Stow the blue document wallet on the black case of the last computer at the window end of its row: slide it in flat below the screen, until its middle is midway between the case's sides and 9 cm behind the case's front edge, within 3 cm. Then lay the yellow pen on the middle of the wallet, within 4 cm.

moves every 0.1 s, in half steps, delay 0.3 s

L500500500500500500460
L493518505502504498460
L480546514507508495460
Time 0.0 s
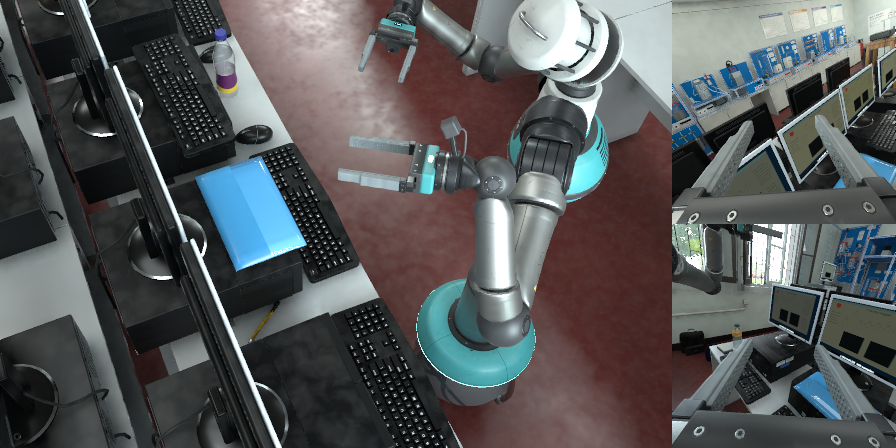C556 R530785543471507405404497529080e605814584 L507730439403508522523521595080e578783393

L471572523509512491460
L464588530510514487460
L462594534510512485460
L461596536510510483460
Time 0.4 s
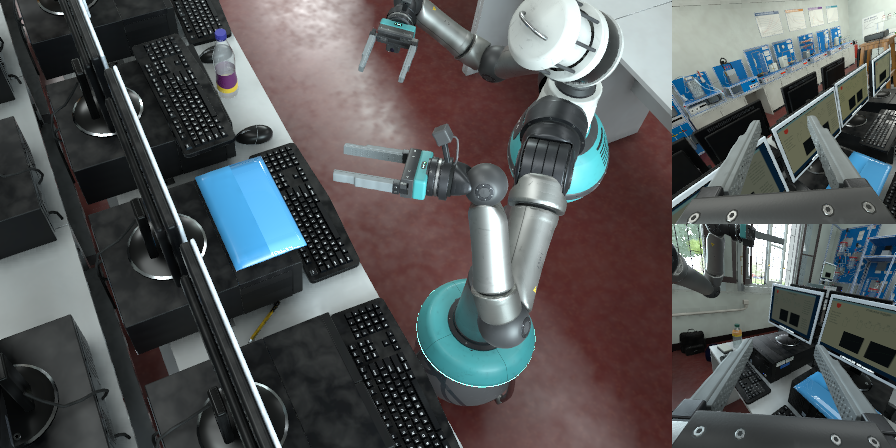C556 R530785543471507405404497529080e605814584 L504739442404511527529516594052e580790395

L463596538510508481467e515520508
L463596538509504479500
L463594540507502477500
L463592542507500475500
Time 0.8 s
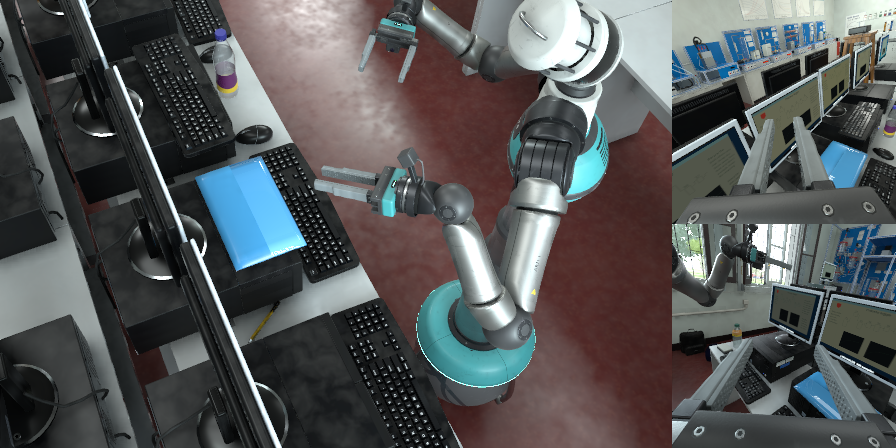C556 R530785543471507405404497529080e605814584 L494763452410522537538503592011e584798398

L462592544507498475500
L464592546507498475500
L464592546505496472500
L464592546506494470500
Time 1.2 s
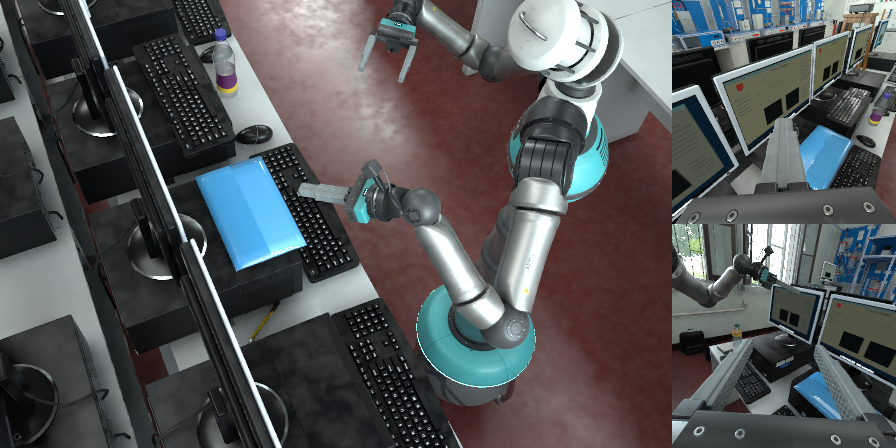C556 R530785543471507405404497529080e605814584 L486783461415536538537491592000e581797399

L466592546506492470500
L466592548506490468500
L465590552506488468500
L467590554506488468500
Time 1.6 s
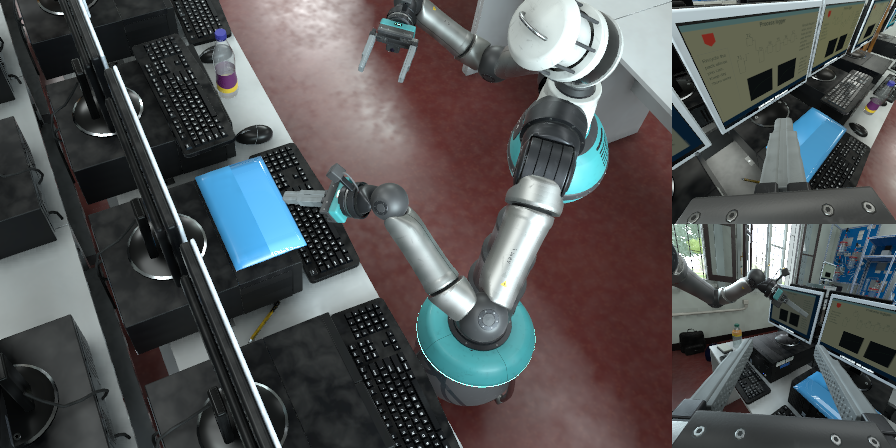C556 R530785543471507405404497529080e605814584 L479801470421550536531482593000e570798404

L467590554506488468500
L467586554506486468500
L467584556506484468500
L466582560506484468500
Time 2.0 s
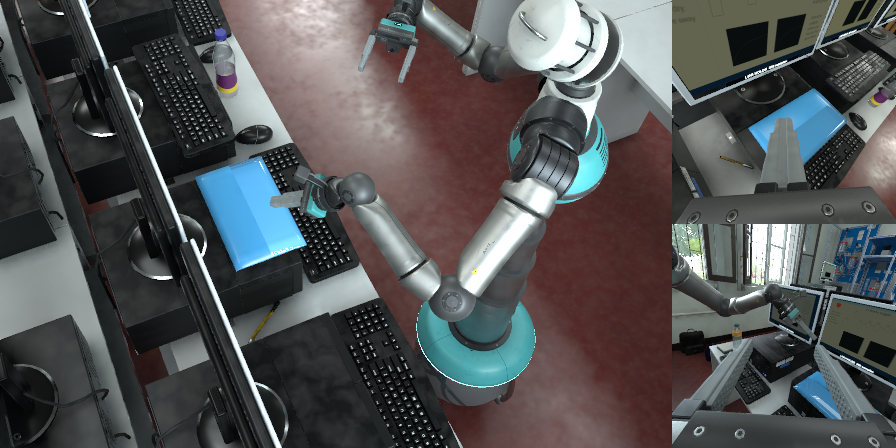C556 R530785542471507405404497529080e605814584 L471823483434568531514471595000e559805420

L466580560508482469500
L464578560510480471500
L464574562513480475500
L462566562515478480500e465474584
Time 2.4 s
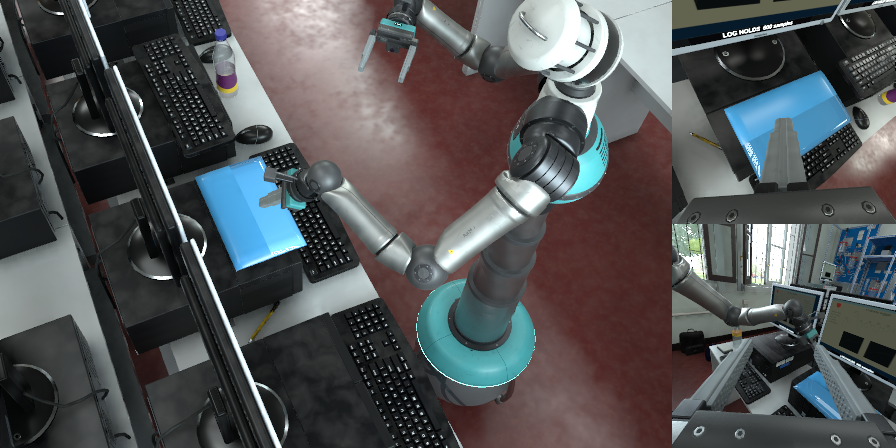C556 R530785543471507405404497529080e605814584 L463840497448581527494466594000e549808440

L465552552514478486500e471470573
L469538543513480492500e479470558
L479524526511488495500
L491508509
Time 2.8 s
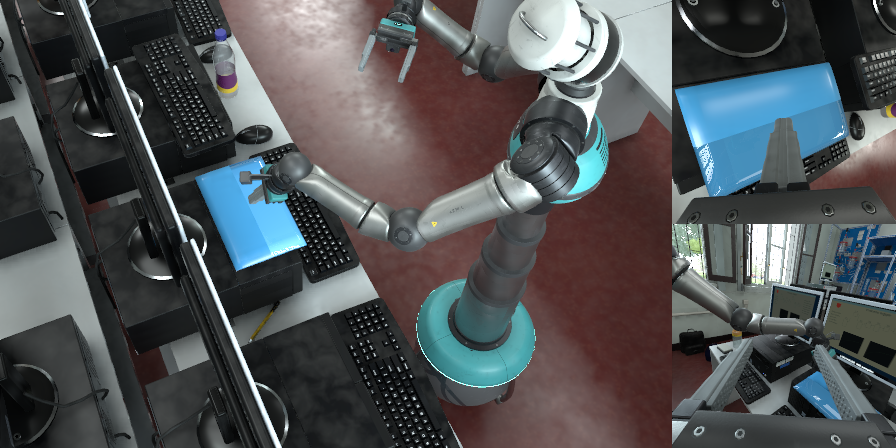C556 R530785543471507405404497529080e605813584 L456852508456585527477460589000e542803459

L498502500502498502500
hold
hold
hold
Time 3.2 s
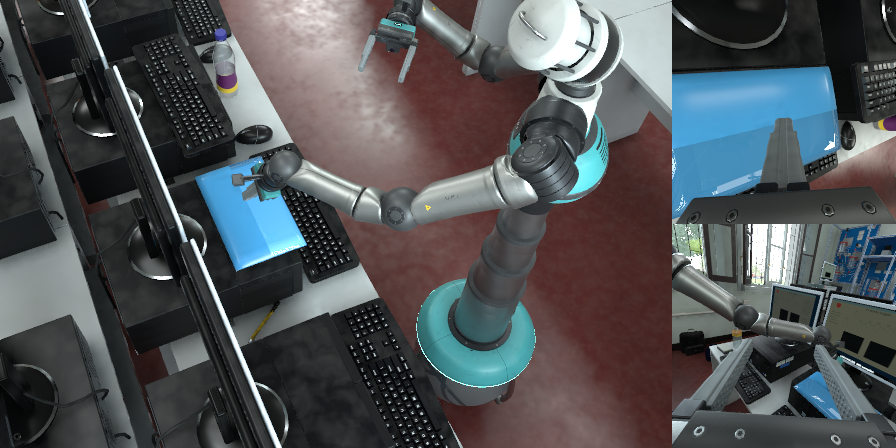C556 R530785543471507405404497529080e605814584 L453855512455585529471456585000e540800463

hold
L504518502
L505534507
L503542506
L505536505
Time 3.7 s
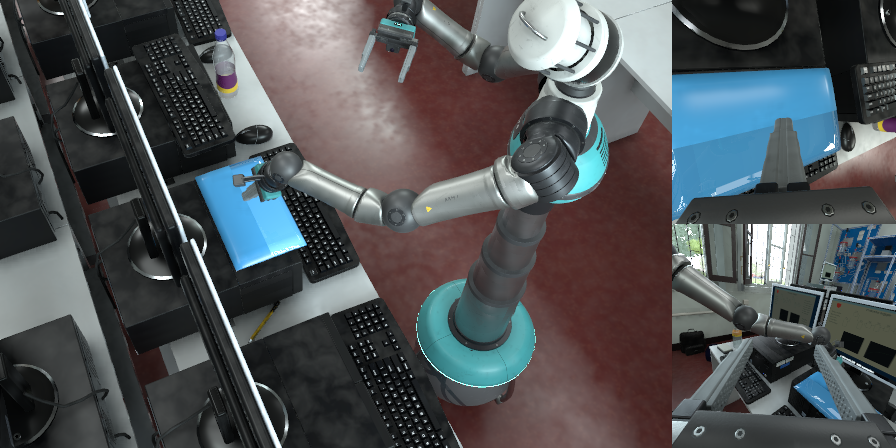C556 R530785542471507405404497529080e605813584 L453856512455585529471456585000e540801464

L523520513e509514489
L544508517e518528468
L544488516508502501500
L537466513518504504540
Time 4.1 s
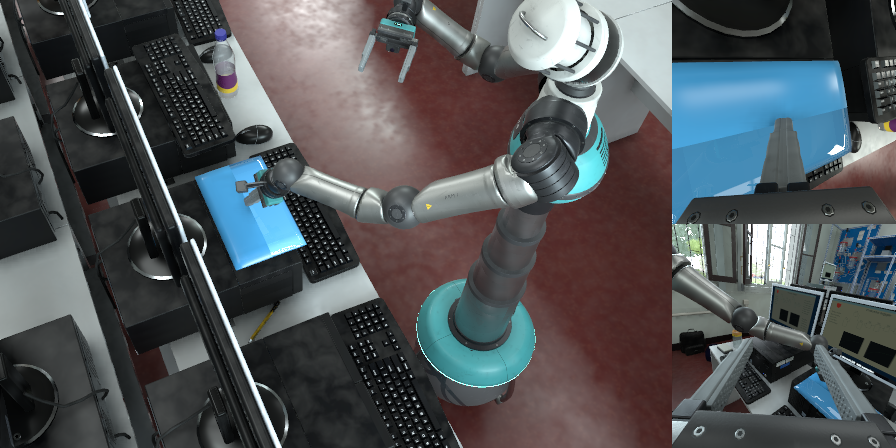C556 R530785543471507405404497529080e605813584 L457862515454584529472455585000e542802464

L537456513527504509540
L543464511533504512540
L545474510535504512540
L545480510537502515535
